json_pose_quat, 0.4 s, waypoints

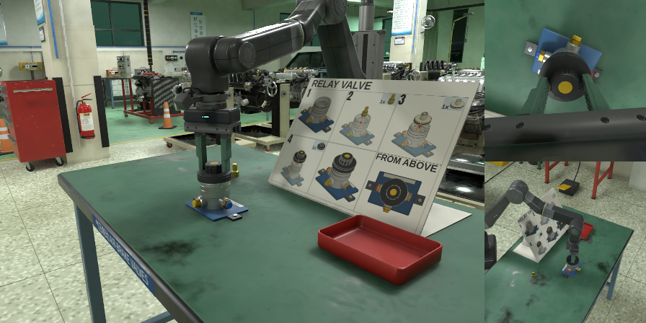R 630 -305 900, 0 0 -100, -17 -98 0, 46. Camera 1350 -21 1111, -92 -28 -26, -29 96 -3
{"arm": {"position": [0.630, -0.305, 0.900], "rotation": [0.000, 0.996, -0.087, -0.002], "gripper": 0.046}}

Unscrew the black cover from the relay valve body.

{"arm": {"position": [0.629, -0.305, 0.900], "rotation": [0.001, 0.996, -0.084, -0.002], "gripper": 0.000}}
